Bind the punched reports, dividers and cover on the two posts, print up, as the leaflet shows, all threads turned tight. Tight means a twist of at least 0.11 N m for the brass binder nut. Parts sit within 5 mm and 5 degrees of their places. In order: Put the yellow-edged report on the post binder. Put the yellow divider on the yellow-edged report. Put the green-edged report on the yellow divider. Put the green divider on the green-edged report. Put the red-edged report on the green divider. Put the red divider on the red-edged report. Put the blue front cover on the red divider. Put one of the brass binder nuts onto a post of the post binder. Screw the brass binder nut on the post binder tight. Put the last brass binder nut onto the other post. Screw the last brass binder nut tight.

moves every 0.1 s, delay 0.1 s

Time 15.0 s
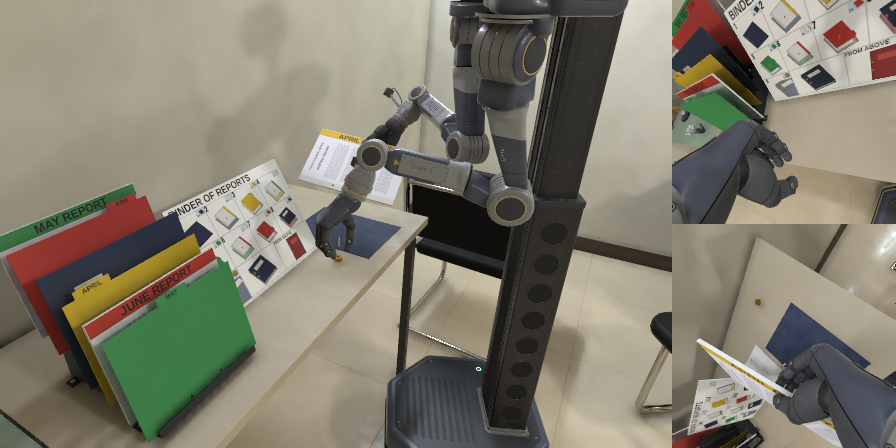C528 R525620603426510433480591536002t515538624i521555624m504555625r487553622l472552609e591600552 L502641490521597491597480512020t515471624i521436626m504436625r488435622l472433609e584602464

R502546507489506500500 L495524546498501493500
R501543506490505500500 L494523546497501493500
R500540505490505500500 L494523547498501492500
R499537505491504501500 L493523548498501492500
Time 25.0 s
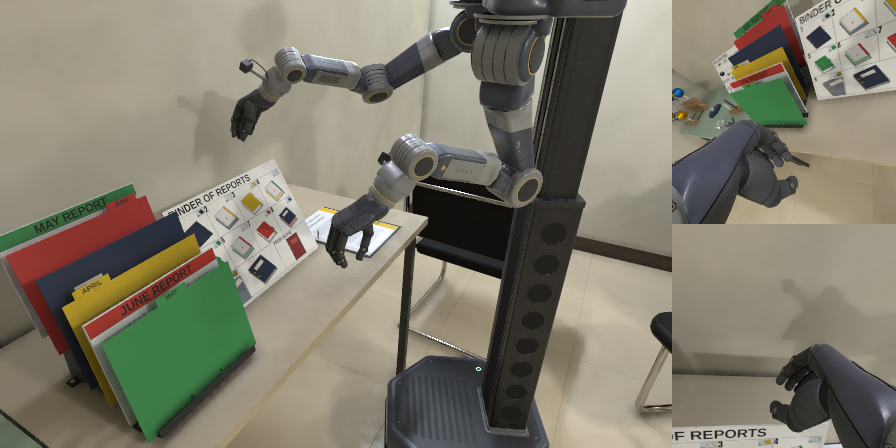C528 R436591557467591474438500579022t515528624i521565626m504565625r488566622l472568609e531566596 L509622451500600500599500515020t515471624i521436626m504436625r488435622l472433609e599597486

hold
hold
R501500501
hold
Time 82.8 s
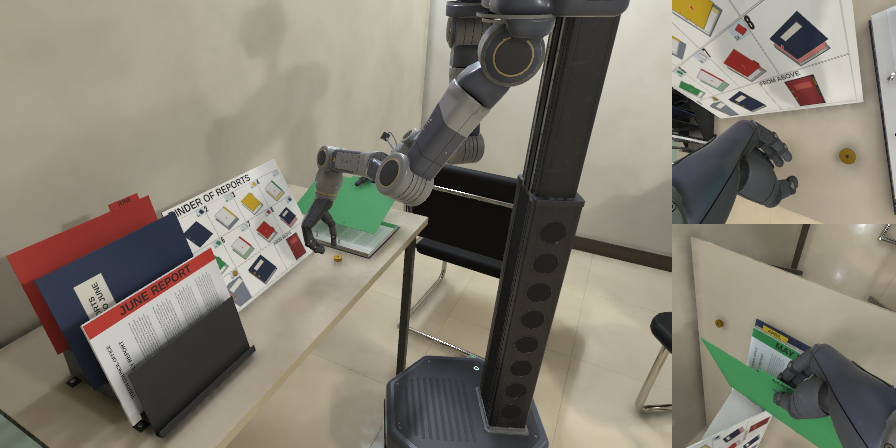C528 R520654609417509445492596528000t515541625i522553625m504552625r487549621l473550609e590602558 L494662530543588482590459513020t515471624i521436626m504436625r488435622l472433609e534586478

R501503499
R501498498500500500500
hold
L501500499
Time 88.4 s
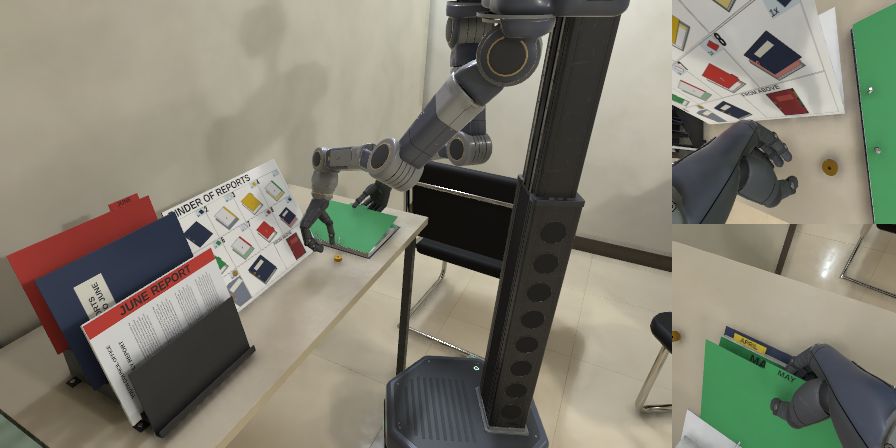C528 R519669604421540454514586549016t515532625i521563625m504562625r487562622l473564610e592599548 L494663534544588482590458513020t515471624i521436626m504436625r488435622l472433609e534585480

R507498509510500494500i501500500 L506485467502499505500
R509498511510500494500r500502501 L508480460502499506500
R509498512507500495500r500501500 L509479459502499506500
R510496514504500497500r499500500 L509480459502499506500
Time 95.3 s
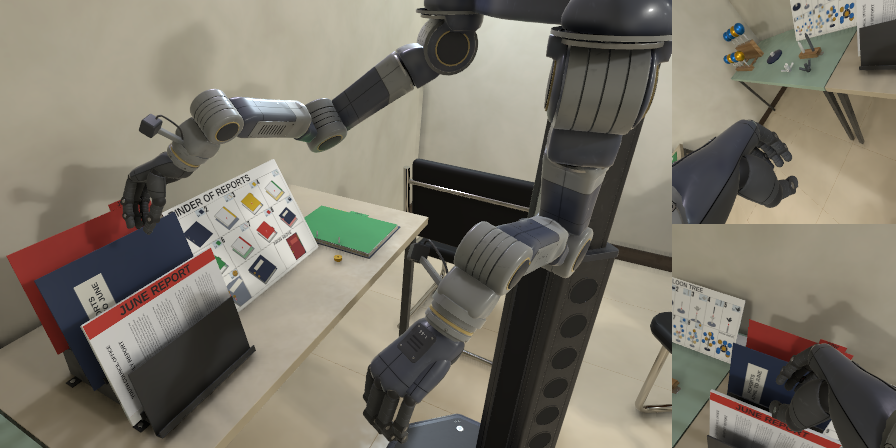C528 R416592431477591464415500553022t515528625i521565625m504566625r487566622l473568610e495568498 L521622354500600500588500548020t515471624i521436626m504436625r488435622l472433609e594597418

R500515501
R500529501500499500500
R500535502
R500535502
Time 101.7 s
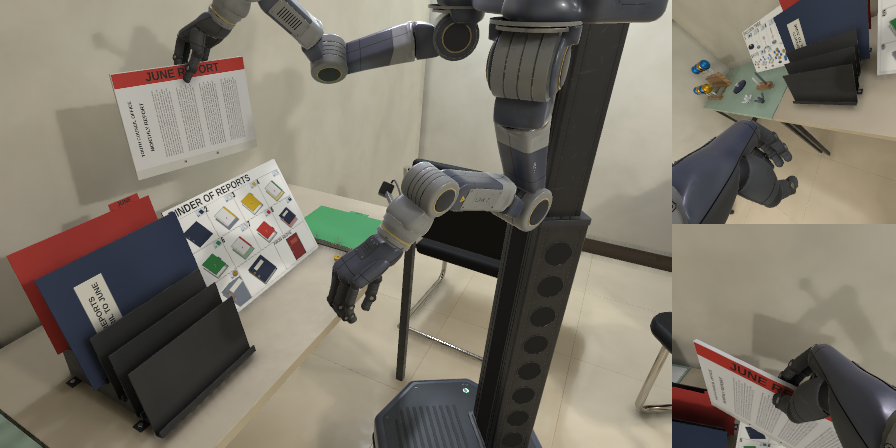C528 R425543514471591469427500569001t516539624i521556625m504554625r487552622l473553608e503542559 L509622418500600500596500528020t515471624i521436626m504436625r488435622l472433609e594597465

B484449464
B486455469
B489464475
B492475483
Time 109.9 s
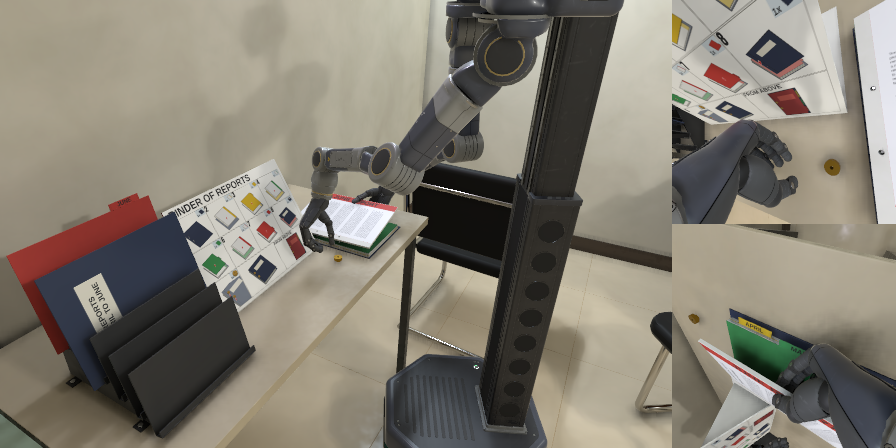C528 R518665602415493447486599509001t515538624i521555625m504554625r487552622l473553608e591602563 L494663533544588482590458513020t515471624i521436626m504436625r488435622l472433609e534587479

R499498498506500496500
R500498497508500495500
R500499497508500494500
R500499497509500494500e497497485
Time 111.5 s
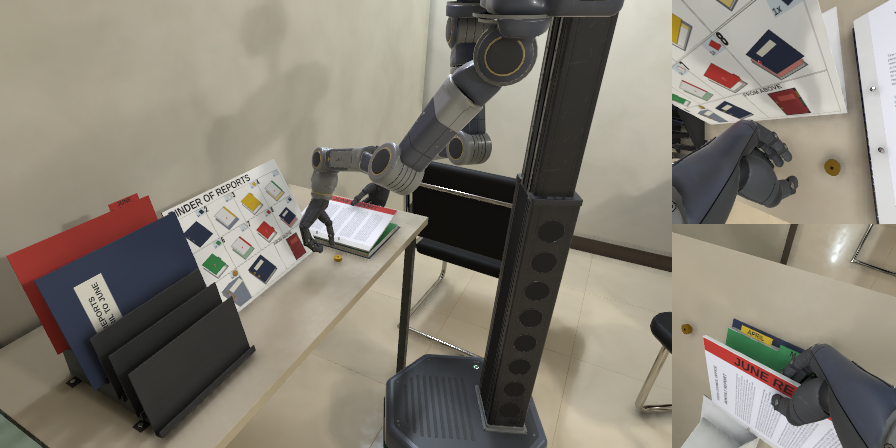C528 R517666601418530451508590542009t517536624i521562626m504559625r487556621l473557608e591599549 L494663533544588482590458513020t515471624i521436626m504436625r488435622l472433609e534587479

R501499500501500500500t499497501m500503500l500504501
R503500503505500497500m500501500r500501500
R505501506509500494500i500497500m500499500
R504500505507500496500
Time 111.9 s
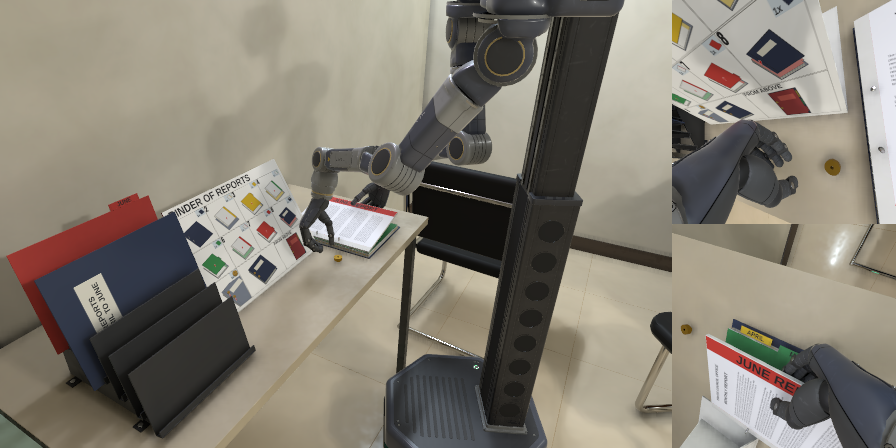C528 R518666602419535453510588547018t516532624i521566625m504563625r487562621l473564609e592598547 L494663533544588482590458513020t515471624i521436626m504436625r488435622l472433609e534587479

Ri500496500
Ri500496499
Ri500496499l500501500
R501499500501500499500i500496499 L501499497
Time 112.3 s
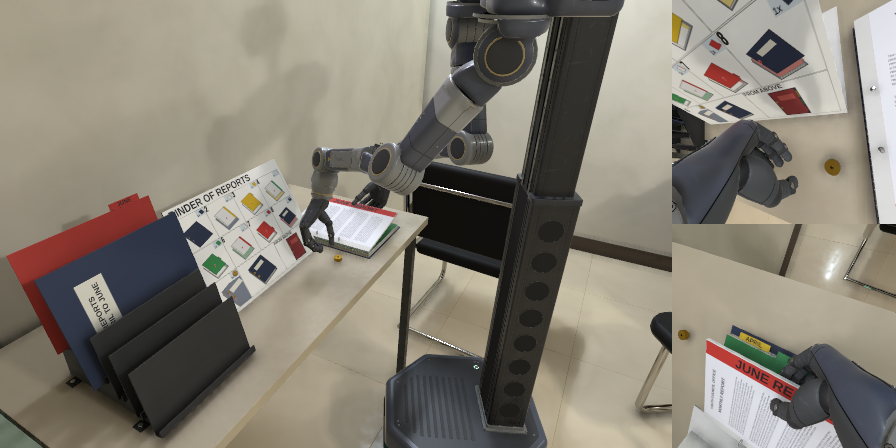C528 R518667603420539454512585550017t515531625i521564626m504562625r487562621l473564609e592598547 L494663533544588482590458513020t515471624i521436626m504436625r488435622l472433609e534587479

R503501503505500497500 L503492483501500503500
R505502506509500494500 L506484468502500505500e516516460
R507502507510500494500i500497499 L508480460503499506500e524518456
R508500508508500496500 L509480459503499506500e531517462
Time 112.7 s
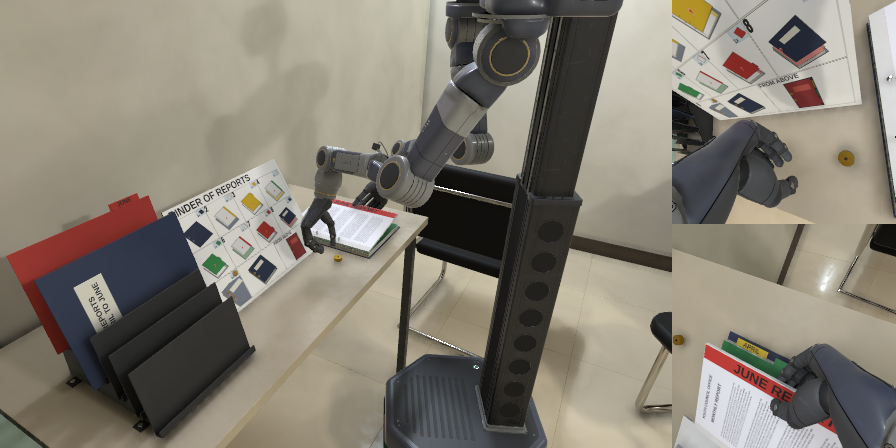C528 R519668606422547458517580558016t515531625i521562625m504562625r487562621l473565609e592598546 L495659524540590483592462513020t515471624i521436626m504436625r488435622l472433609e538591470

R509497511505500497500 L509481461502499506500
R510494515 L508481462502499506500
R512489518i500500501 L507481462502499506500
R511482517501500500500t500498500i500504501m500502500r500502500l500502500 L508481462502499506500
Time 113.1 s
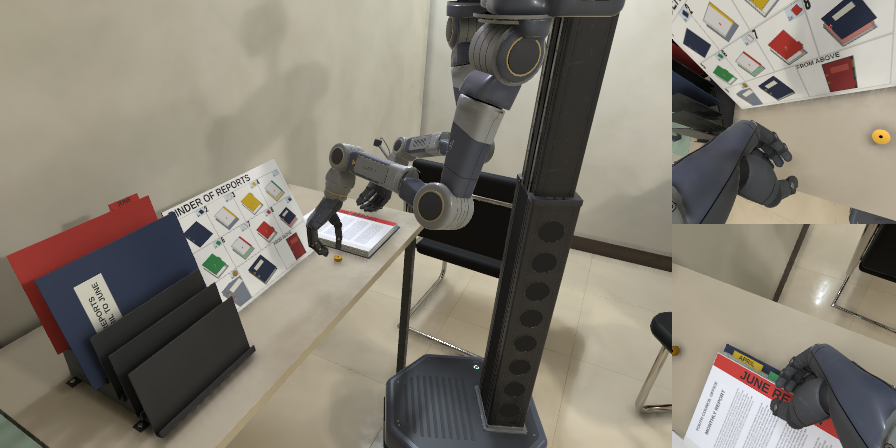C528 R524666612424552461520575563015t515531625i521560625m504562625r487563622l473565609e592598547 L499649506530595488595471513020t515471624i521436626m504436625r488435622l472433609e561600456

R500472500504496500500 L508481462502499506500
R487464481507491500500t500497500i500504500m500503500r500503500l500503500 L507480462502499506500
R480460471508489500500 L507480461502499506500
R478460471509490500500e506492483 L507481460502499506500
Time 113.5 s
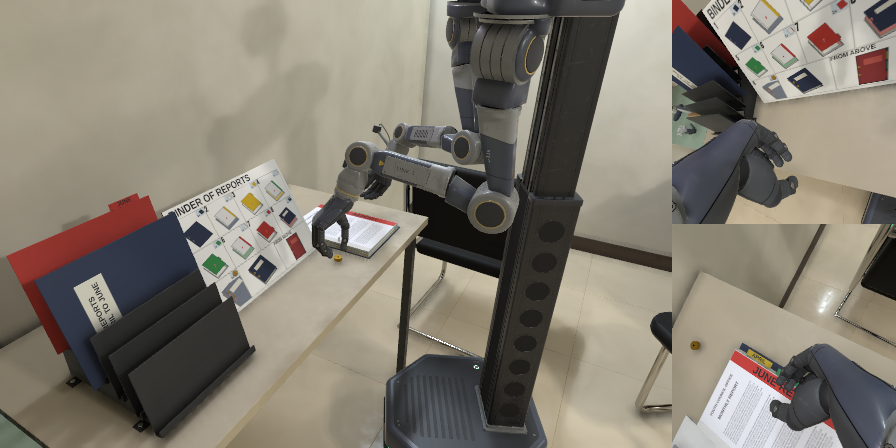C528 R521654609428555459514570570021t515529625i521565625m504565625r487565622l473567609e593597544 L501642492522597492597479514020t515471624i521436626m504436625r488435622l472433609e583602466

R476461473509490500500e506494487 L508482461501500506500
R474461473509489500500 L508482461501500506500
R473461473509488500500 L508481461502499506500
R472462474509488500500 L508481462502499506500
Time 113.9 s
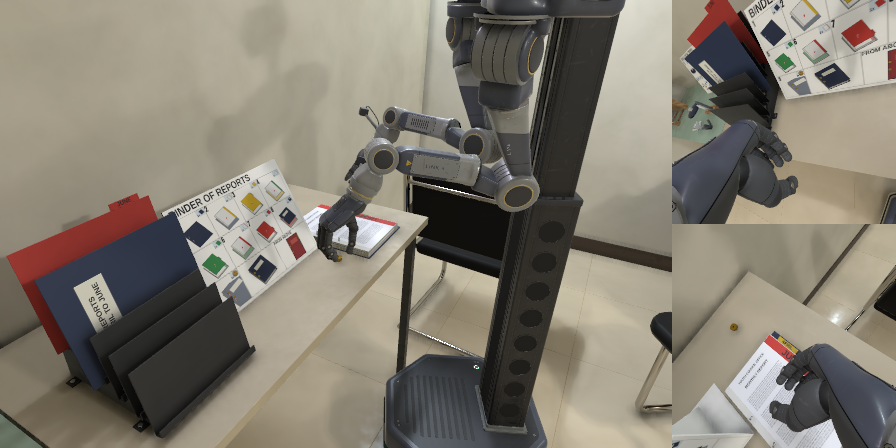C528 R509635595436562456500558581022t515528625i521565625m504566625r487566622l473568609e598595539 L505633472512599496598489514020t515471624i521436626m504436625r488435622l472433609e600597486

R471464475509489500500 L508481462502499506500
R469465476509489501500 L508481463502499506500e498497511
R470469478508489501500 L507483466502499505500e494499508
R472473481507490500500 L506485470502499505500
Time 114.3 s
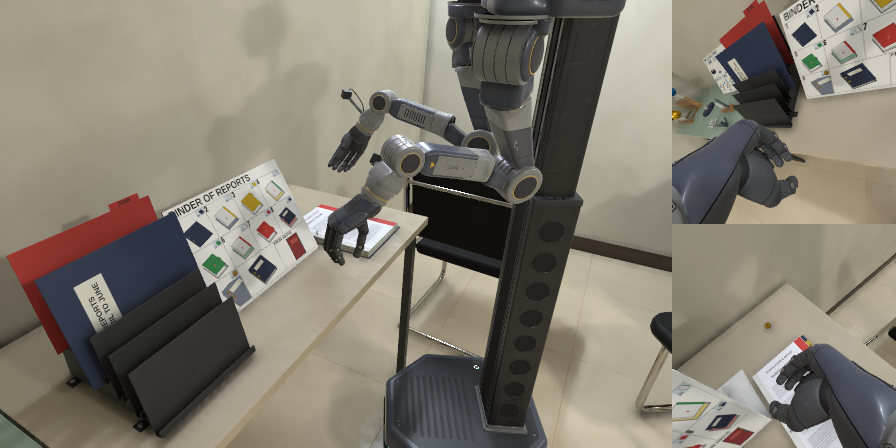C528 R498621585442568455488548587022t515528625i521565625m504566625r487566622l473568609e599598548 L508626458504600498599496516020t515471624i521436626m504436625r488435622l472433609e600596489

R474476483506491500500 L504488477501500504500
R476480485506492500500e479502587 L503493489
R477482486506493500500e469493577
R474480486506492500500
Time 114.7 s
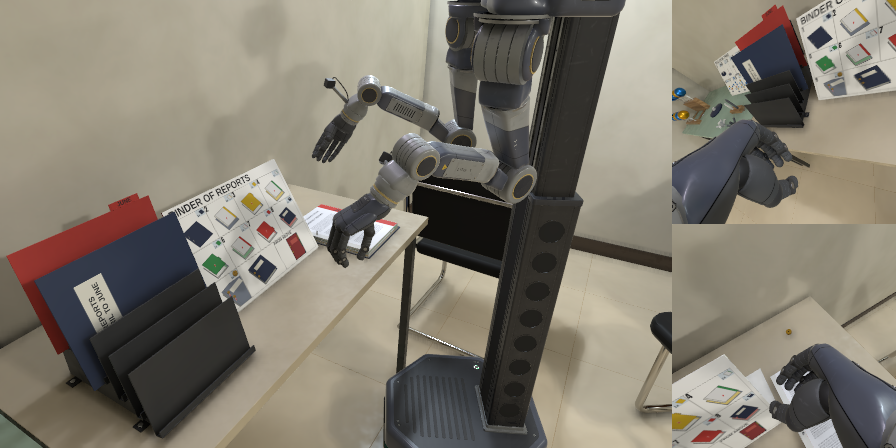C528 R487612577448573455477539589022t515528625i521565625m504566625r487566622l473568609e591602580 L509622451500600500599500516020t515471624i521436626m504436625r488435622l472433609e598597490

R467475484507490500500
R460473481509489500500 L501500499
R457473480510488500500
R456475480510488500500e443467515
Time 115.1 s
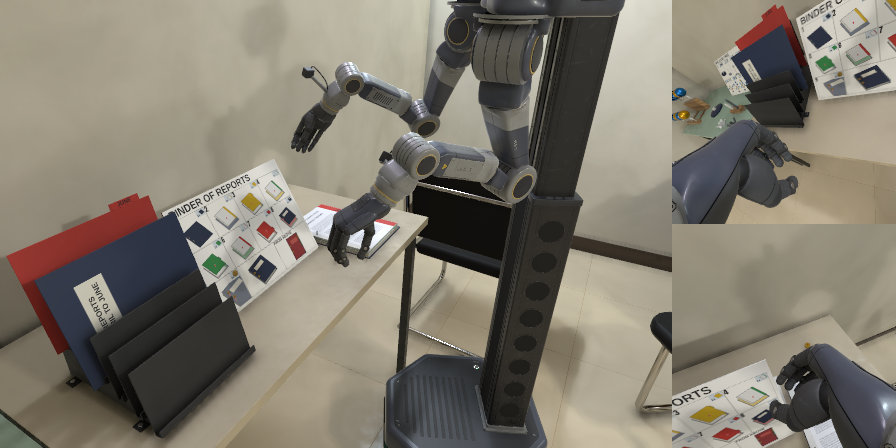C528 R472602570455578457464528589022t515528625i521565625m504566625r487566622l473568609e568593602 L510622451500600500599500516020t515471624i521436626m504436625r488435622l472433609e598597490

R456476482509489501500e447466507
R455477484509489501500e452466500
R454479484509488500500e456466494
R453481485509489500500e460466489
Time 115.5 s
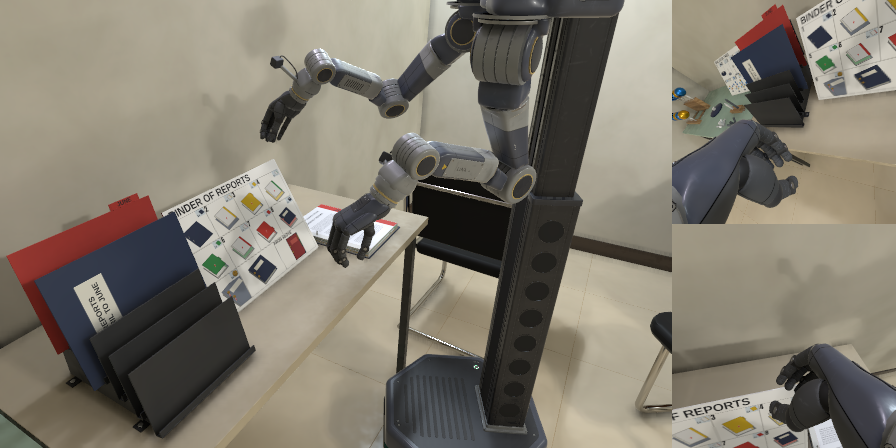C528 R452592561462584462449515584022t515528625i521565625m504566625r487566622l473568609e544579604 L509622451500600500599500516020t515471624i521436626m504436625r488435622l472433609e598597490

R452484487509489500500e464466485
R451485488509489500500e467466481
R451486489509489501500e469466477
R457488491508491501500
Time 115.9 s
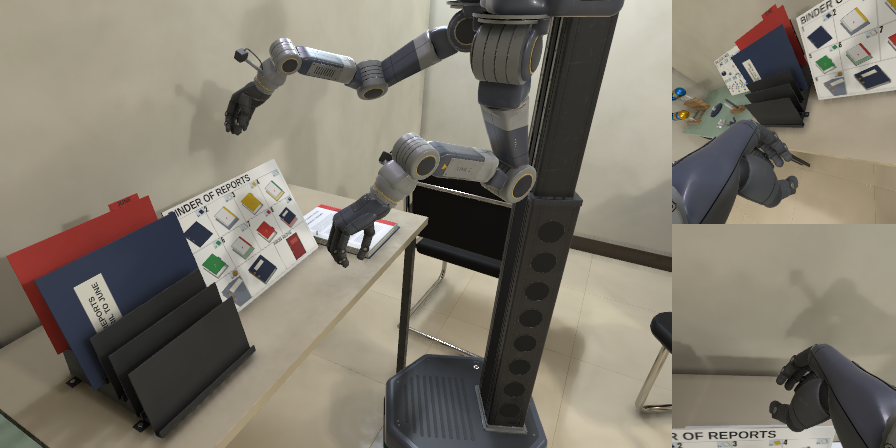C528 R431586555469589467435505576022t515528625i521565625m504566625r487566622l473568609e528563597 L509622451500600500599500516020t515471624i521436626m504436625r488435622l472433609e598596490

R477493496505495501500
R495498500
hold
hold
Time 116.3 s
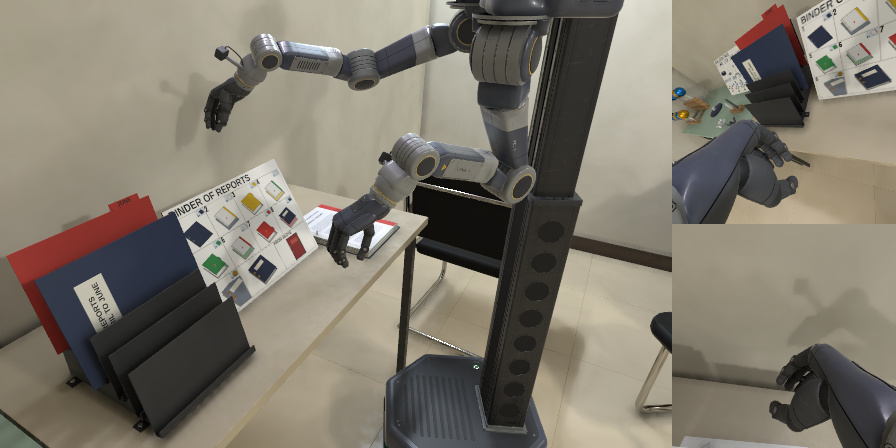C528 R422583552470591470430500572022t515528625i521565625m504566625r487566622l473568609e521555590 L509622450500600500599500516020t515471624i521436626m504436625r488435622l472433609e598597490

hold
hold
R501502501
R501502502
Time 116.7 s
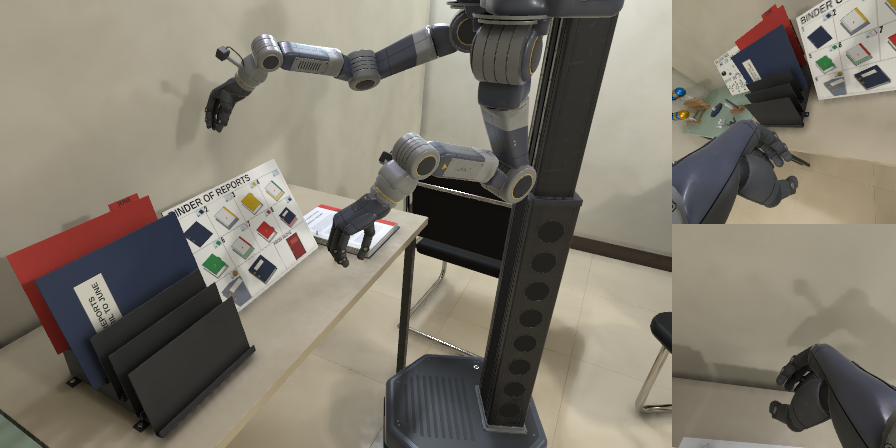C528 R422583553470591470430500572022t515528625i521565625m504566625r487566622l473568609e522555591 L509622451500600500599500516020t515471624i521436626m504436625r488435622l472433609e598597490

hold
hold
hold
hold
B501501501
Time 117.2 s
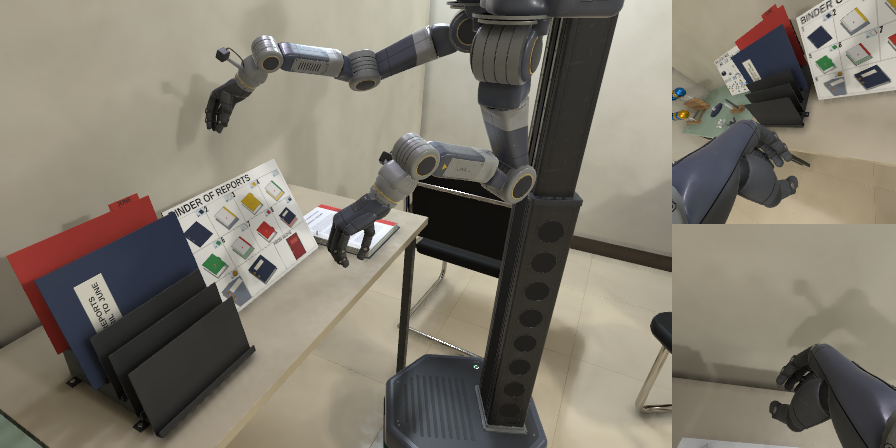C528 R422584553470591470430500572022t515528625i521565625m504566625r487566622l473568609e522556591 L510622451500600500599500516020t515471624i521436626m504436625r488435622l472433609e598597490

B506507505
B515516512
R499501497 B523526520
B530534526
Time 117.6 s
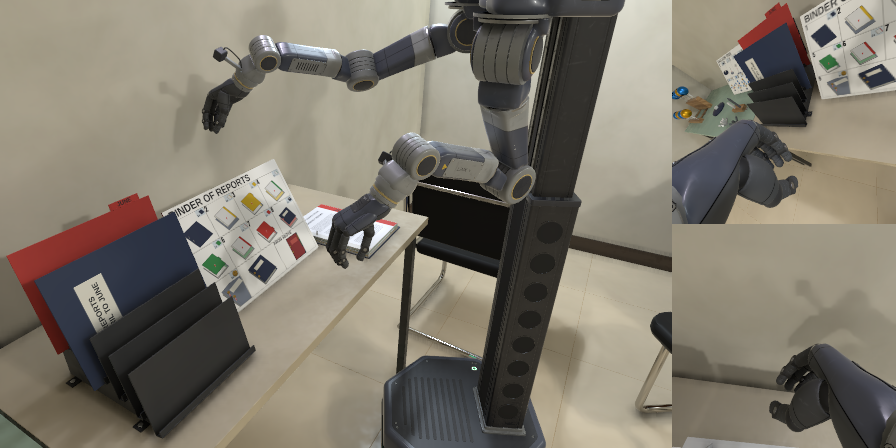C528 R418583546470590469429500570022t515528625i521565625m504566625r487566622l473568609e513556582 L508621446499600499598501518020t515471624i521436626m504436625r488435622l472433609e592597484

B535540531
B539545534
B541547536
B541547536
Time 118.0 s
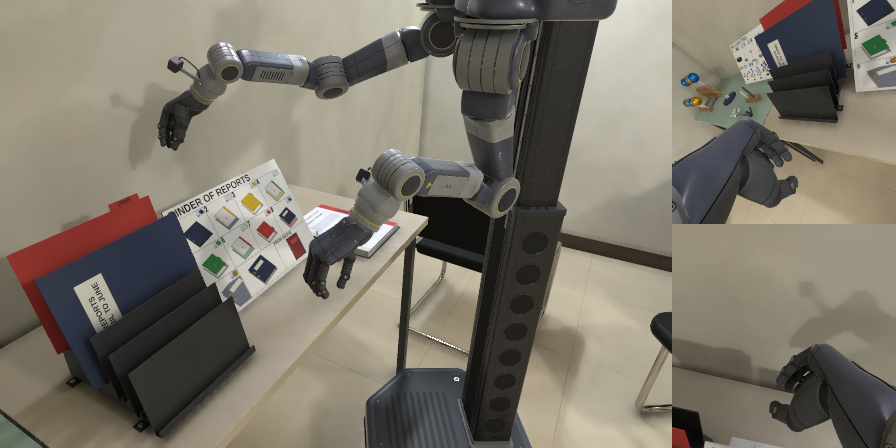C528 R397584509474591467422500563022t515528625i521565625m504566625r487566622l473568609e489556555 L496622418500600500596500528020t515471624i521436626m504436625r488435622l472433609e578597465

B539545534
B536542531
B532536528
B525529523
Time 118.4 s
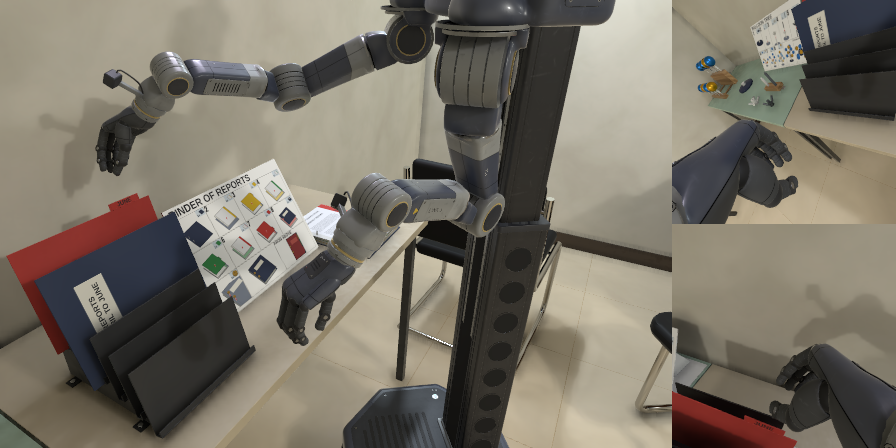C528 R383584475477591465417500555022t515528625i521565625m504566625r487566622l473568609e473556533 L490622393500600500593500536020t515471624i521436626m504436625r488435622l472433609e568597450

B518520516
B509510508
hold
hold
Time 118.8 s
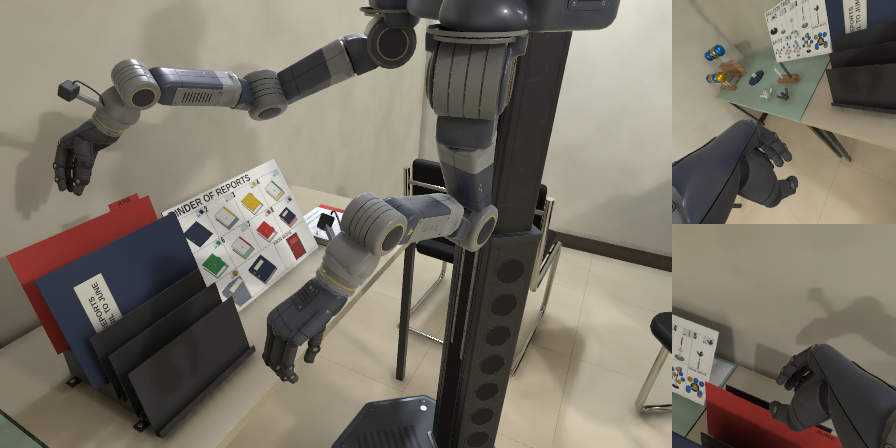C528 R376584454479591464414500551022t515528625i521565625m504566625r487566622l473568609e463556518 L487622378500600500591500541020t515471624i521436626m504436625r488435622l472433609e562596441

hold
hold
hold
hold
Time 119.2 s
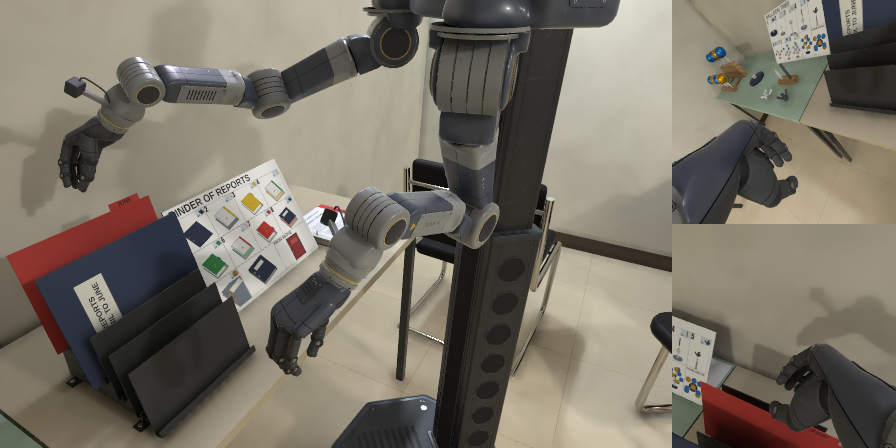C528 R377584456478591463414500551022t515528625i521565625m504566625r487566622l473568609e463556518 L488621380500600499591500541020t515471624i521436626m504436625r488435622l472433609e562597440

hold
hold
hold
hold
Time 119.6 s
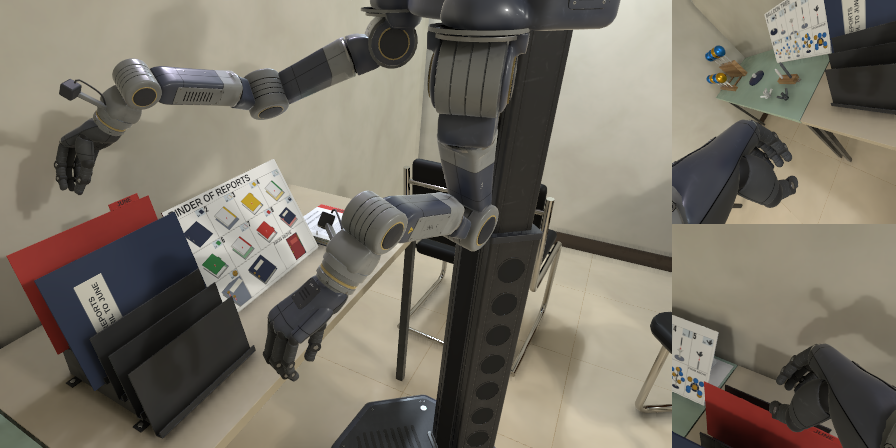C528 R376584455478591464414500551022t515528625i521565625m504566625r487566622l473568609e463556518 L487622379500600500591500541020t515471624i521436626m504436625r488435622l472433609e562597440

R503515500500501500500
R504531499500502500500
R504534499
R504530500500501500500t500501500m500499500l500499500
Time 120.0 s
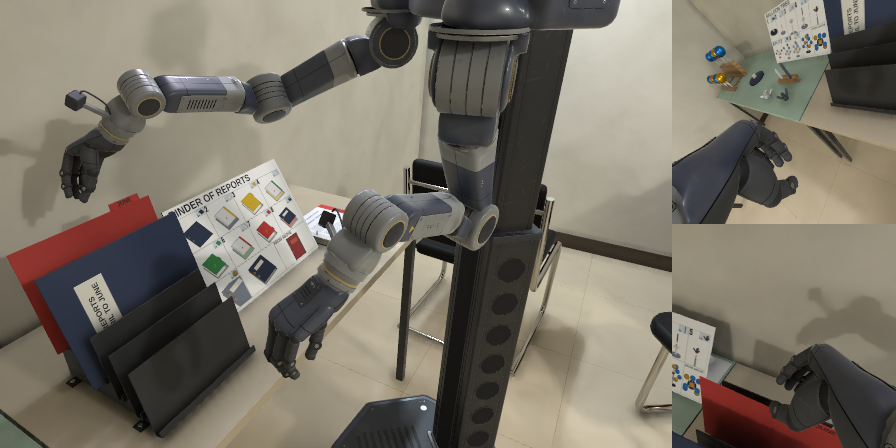C528 R377591456478591464415500552022t515528625i521565625m504566625r487566622l473568609e464559518 L487622379500600500591500541020t515471624i521436626m504436625r488435622l472433609e562597440

R505526500
R506522498t500502500r500499500
R507520496t500501500i500499500e503506498
R507519496
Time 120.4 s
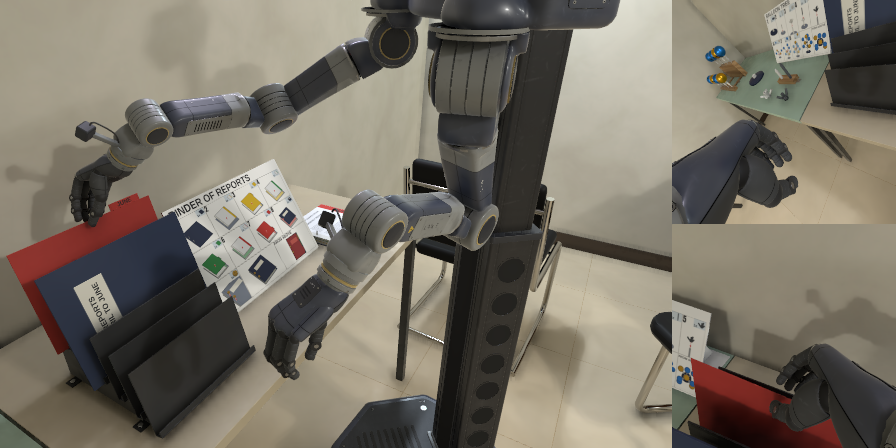C528 R379603455478591464415500553021t515529625i521565625m504565625r487566622l473567609e467564517 L487622379500600500591500541020t515471624i521436626m504436625r488435622l472433609e562597440

R504511498
R502503500
hold
Rt500504500i500496500m500496500r500496500l500496500
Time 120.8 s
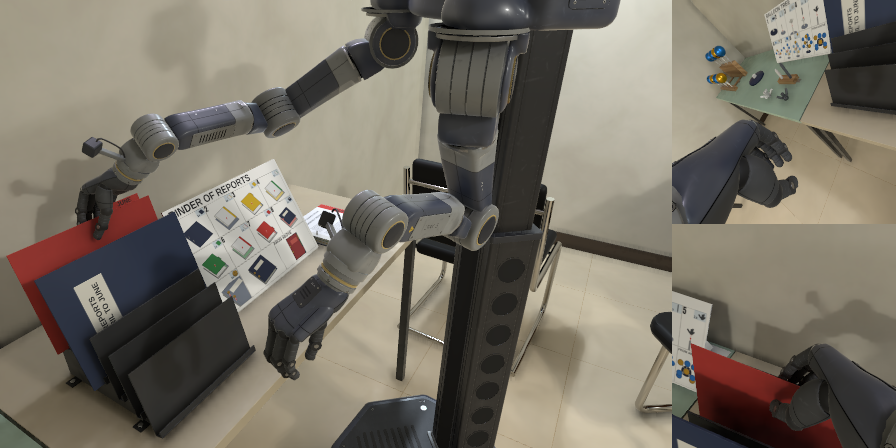C528 R380608454478591464415500553020t515530625i521564625m504565625r487565621l473567609e468566517 L487622379500600500591500541020t515471624i521436626m504436625r488435622l472433609e562597440

Rt500505500i500495500m500495500r500495500l500495500
Rt500505500i500495500m500495500r500495500l500495500
Rt499505500i500495500m500495500r500495500l500494500
Rt499505500i500495500m500495500r500495500l500494500
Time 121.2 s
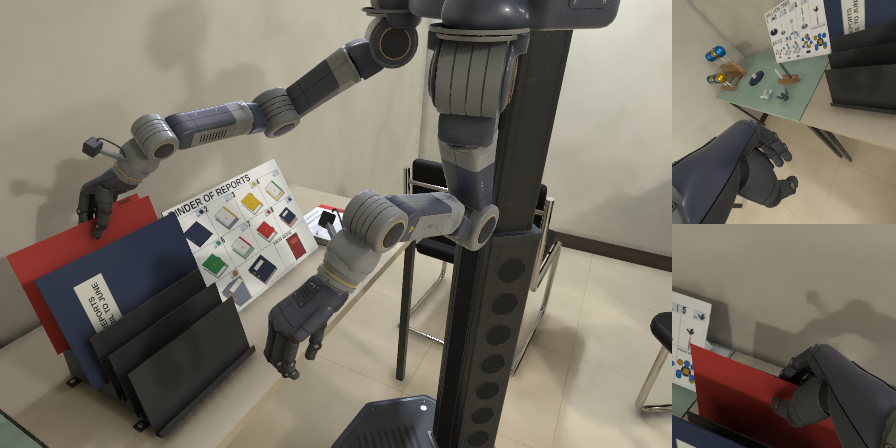C528 R380608454478591464415500553011t516534625i521560625m504560625r487560622l473562609e468566517 L487622379500600500591500541020t515471624i521436626m504436625r488435622l472433609e562597440

Rt500505500i500494500m500495500r500495500l500494500
Rt500505500i500494500m500495500r500495500l500494500
Rm500497500r500495500
Rt501508497i500495498m500499499r500495500l500496500
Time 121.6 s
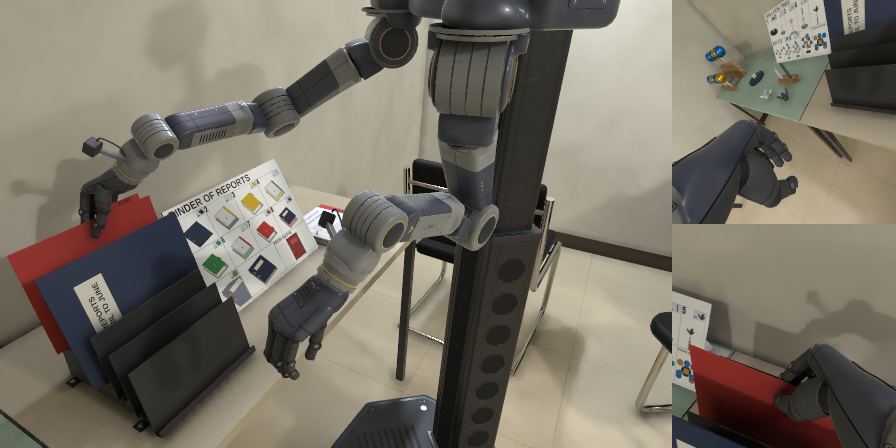C528 R380608454478591464415500553000t515539625i521554626m504554626r487554622l472555610e468566517 L487622379500600500591500541020t515471624i521436626m504436625r488435622l472433609e562597440

Rt502516493i499492496m500498498
R501498500t502521490i499489494m500496497r501497499
R501486500r501496498
R501472500t502520492i499487495m500495498l501498499
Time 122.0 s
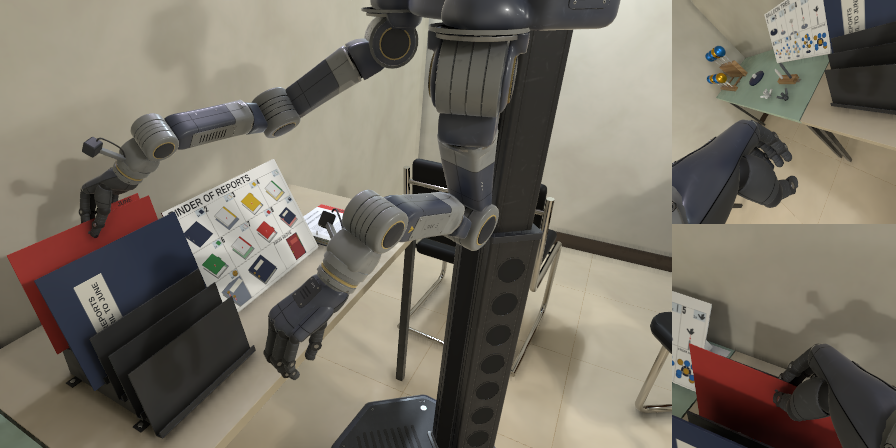C528 R380608454478591464415500553000t515542624i521554625m504553624r487551622l472552610e468566517 L487622379500600500591500541020t515471624i521436626m504436625r488435622l472433609e562597440

R501462501
R502456500e491482502
R502453500e490479501
R501451501e490478499
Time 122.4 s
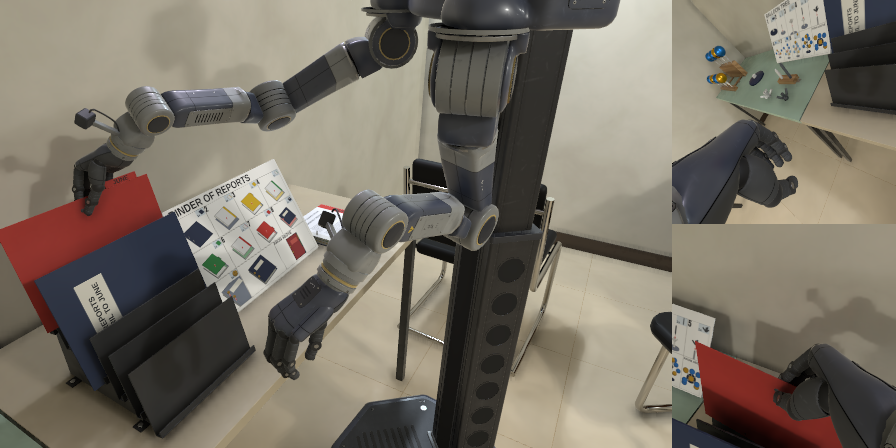C528 R380591454478591464415500553000t515542624i521554626m504552624r488550621l473550609e464559518 L487622379500600500591500541020t515471624i521436626m504436625r488435622l472433609e562597440

R501450501e490477497
R501450500e491476496
R501450500e491474494
R502454500e493475495
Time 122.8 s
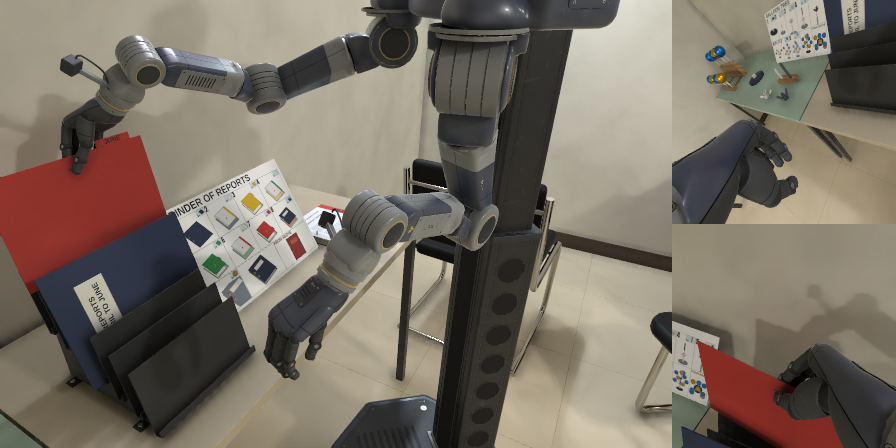C528 R380572454478591464415500553000t515542624i521554626m504552624r488549621l473550609e461551517 L487622379500600500591500541020t515471624i521436626m504436625r488435622l472433609e562597440

R502471500
R501490500
R501499500
hold
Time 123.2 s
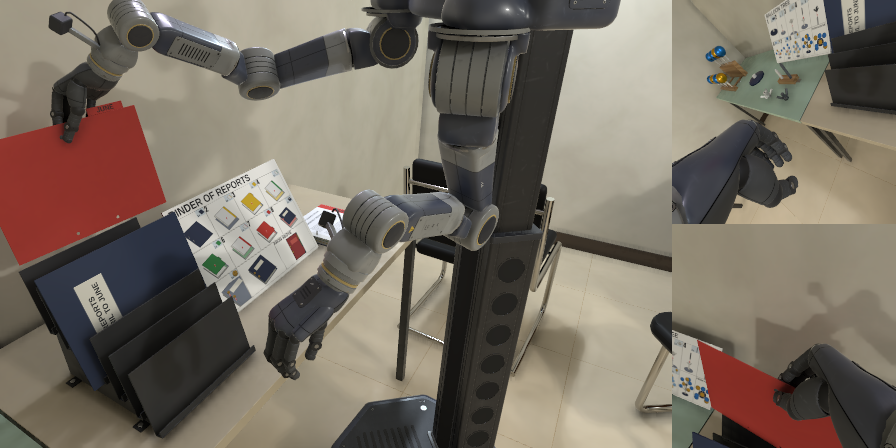C528 R380559454478591464415500553000t515542624i521554626m504552624r488549621l473550609e459544516 L487622379500600500591500541020t515471624i521436626m504436625r488435622l472433609e562597440

hold
hold
hold
R502498500
hold
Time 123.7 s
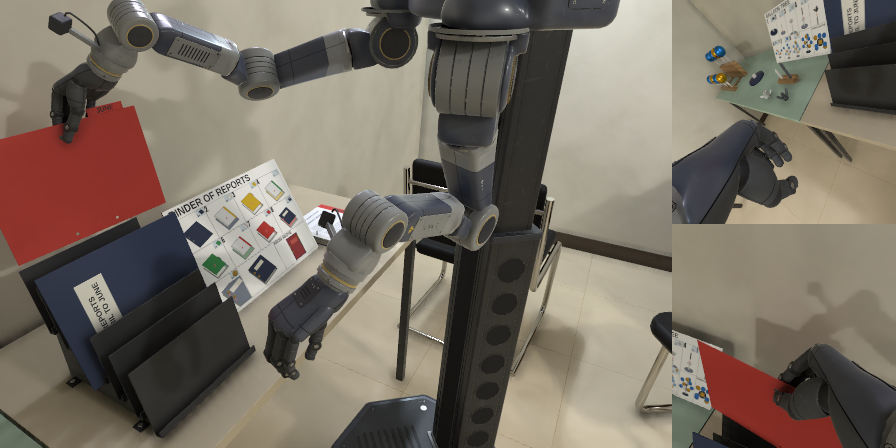C528 R380559454478591464415500553000t515542624i521554626m504552624r488549621l473550609e459544516 L487622379500600500591500541020t515471624i521436626m504436625r488435622l472433609e562597440

hold
hold
Rt501519492i499486494m501497499r500498499 B498498498
B492492494
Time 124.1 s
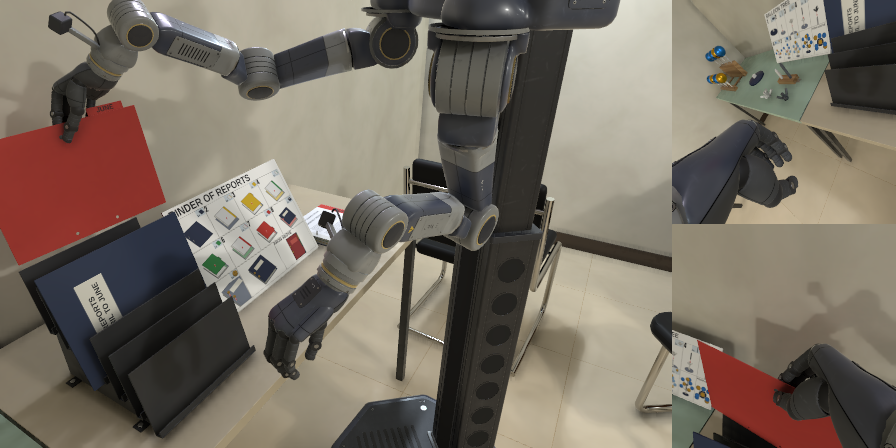C528 R380559454478591464415500553000t515542624i521554626m504552624r488549621l473550609e459544516 L487622379500600500591500541020t515471624i521436626m504436625r488435622l472433609e562597440

B483483487
B473474479
B465467473
B460461469
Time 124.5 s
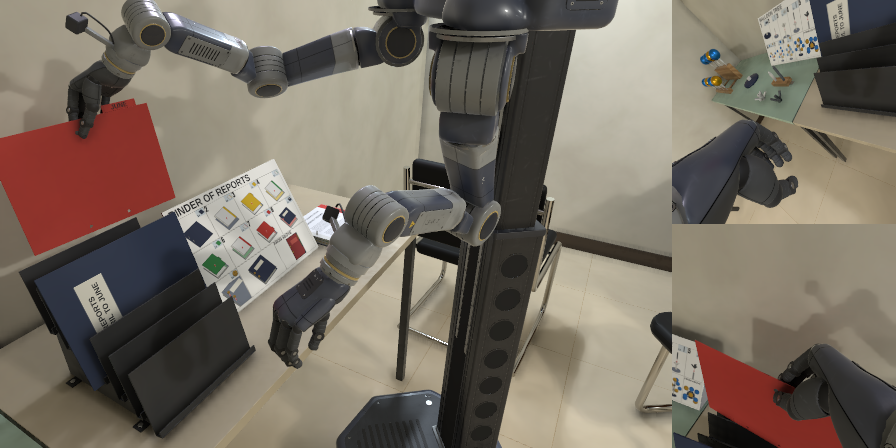C528 R385560466477591466417500556000t515542624i521553626m504552625r487550621l473550609e467544527 L489622388500600500593499537020t515471624i521436626m504436625r488435622l472433609e567596448

B456458467
B455457465
B455458465
B458460467
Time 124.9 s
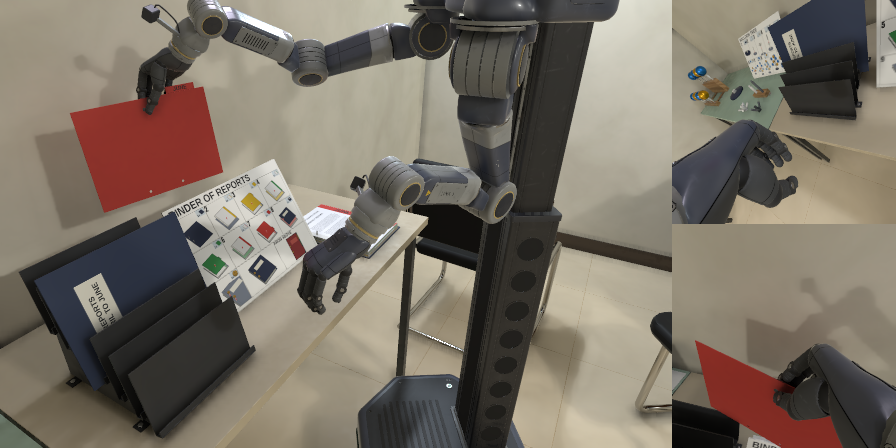C528 R403559507473591467423500564000t515542624i521553626m504552625r487550621l473550609e489544557 L498621418500600499596500528020t515471624i521436626m504436625r488435622l472433609e581597468

B462464470
B468469475
B475476481
B484484488
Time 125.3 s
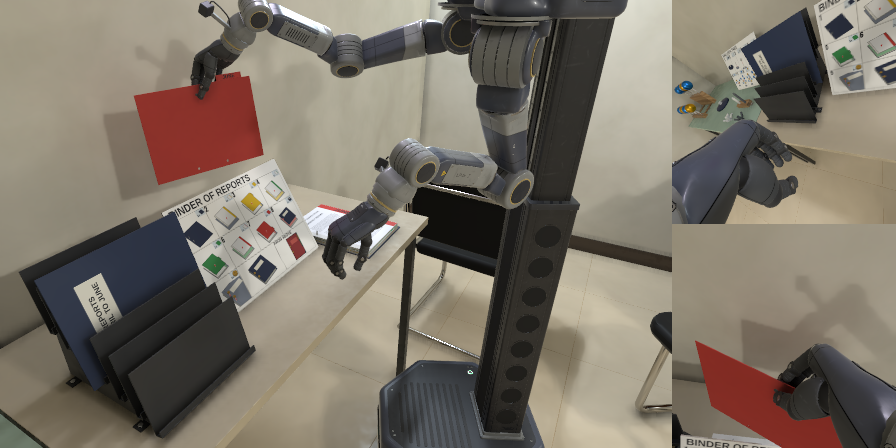C528 R422559540470590470429500571000t515542624i521553626m504552625r487550621l473550609e512544581 L509621443500600499598500519020t515471624i521436626m504436625r488435622l472433609e595597484

B493493494
hold
hold
hold
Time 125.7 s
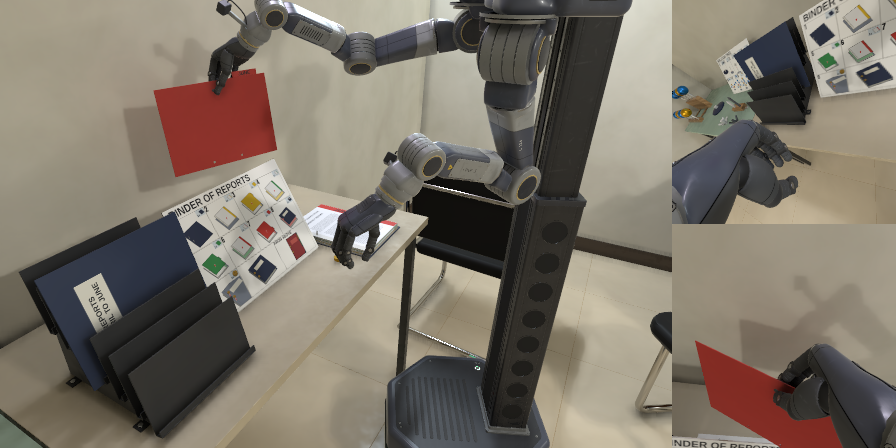C528 R426559547470591471431500573000t515542624i521553626m504552625r487550621l473550609e518544586 L511622448500600500599500517020t515471624i521436626m504436625r488435622l472433609e598597488

hold
hold
hold
hold
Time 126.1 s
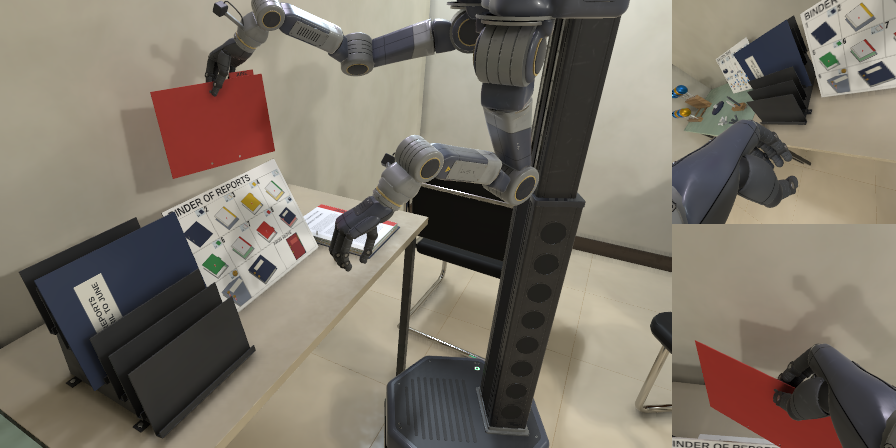C528 R426559547469591471431500573000t515542624i521553626m504552625r487550621l473550609e518544587 L511622448500600500599500517020t515471624i521436626m504436625r488435622l472433609e599597488

hold
hold
R523498507496503500500
R546497515491506500500
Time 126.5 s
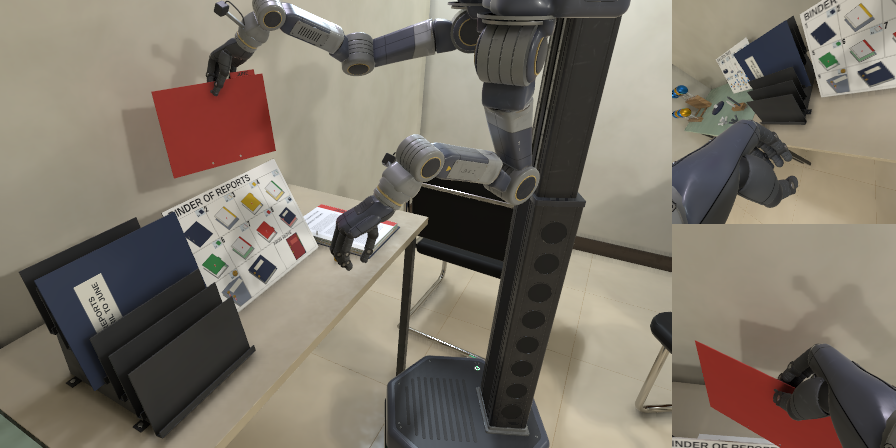C528 R426559547470591471431500573000t515542624i521553626m504552625r487550621l473550609e518544587 L511622448500600500599500517020t515471624i521436626m504436625r488435622l472433609e599597488

R555498519489507501500
R555499519489506501500e523527528
R553501519489506500500e525526525
R552504518489507499500e527527520
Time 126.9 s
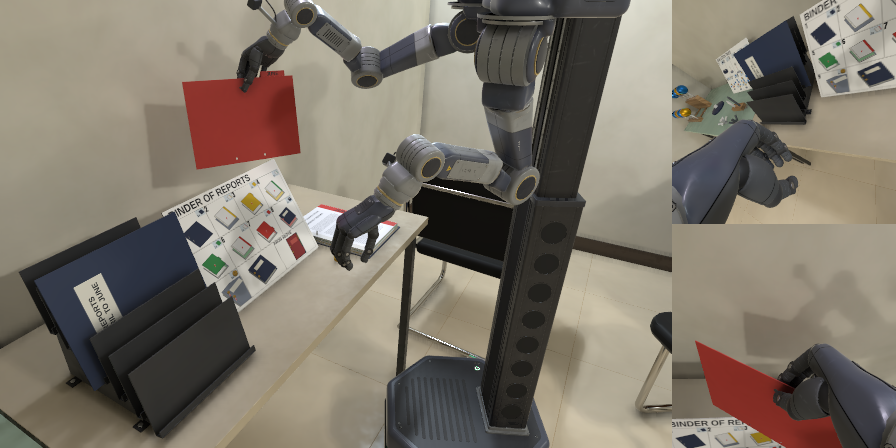C528 R446558554465585461438511578000t515542624i521553626m504552625r487550621l473550609e526556600 L511622448500600500599500517020t515471624i521436626m504436625r488435622l472433609e599597488

R552506518489508499500e529529516
R552508519488507500500t500519492r501497499e533531513
R551510520488507500500
R551513521487508500500
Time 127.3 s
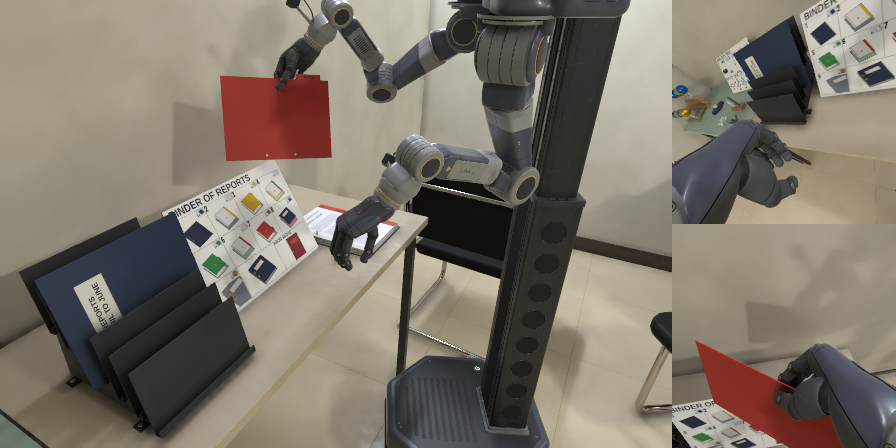C528 R468561563461578451447524581000t515542624i521553626m504552625r487550622l473550609e539569608 L511622448500600500599500517020t515471624i521436626m504436625r488435622l472433609e599597488

R550516521487509499500
R548519521487508499500e550536493
R546523521486508500500e558538484
R544526521486509500500
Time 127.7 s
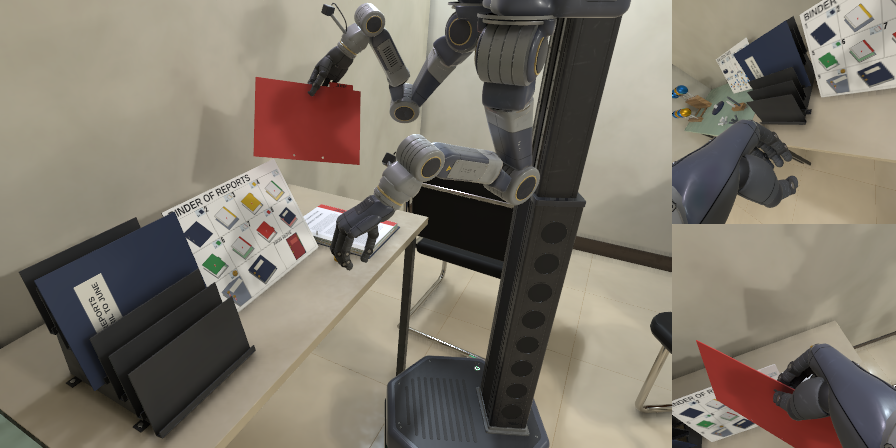C528 R488567573455568442457540581000t515541624i521553626m504552625r488550622l473550609e559585608 L511622448500600500599500517020t515471624i521436626m504436625r488435622l472433609e599597488

R541529521486509500500
R538532521486509500500 L500501503
R535536520485509500500 L497510520499500497500
R532539519485510500500 L494519539497501494500
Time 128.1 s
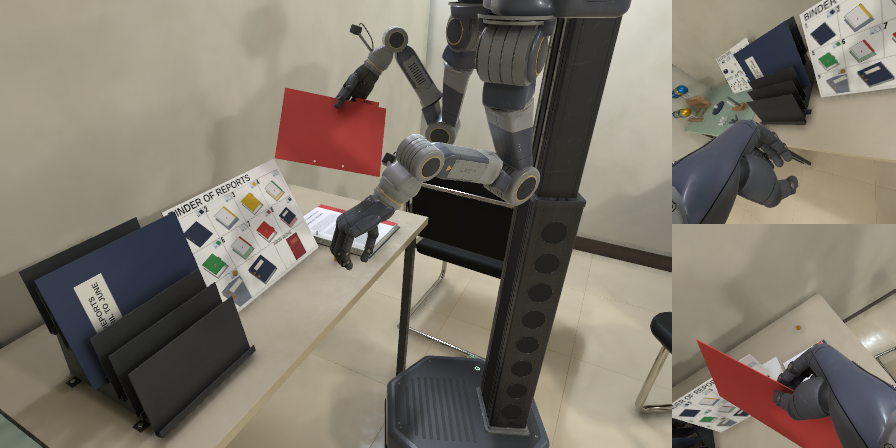C528 R505579583446554435468558575000t515541624i521553626m504552625r488550622l473550609e586601588 L511622449500600500599500517020t515471624i521436626m504436625r488435622l472433609e599597488

R528542519486510500500 L492523548497502493500
R524545518486509500500 L492523549497502492500
R521547518486509500500 L491523549497501492500e491506484
R517548517487509500500 L491523549497501493500e483509480
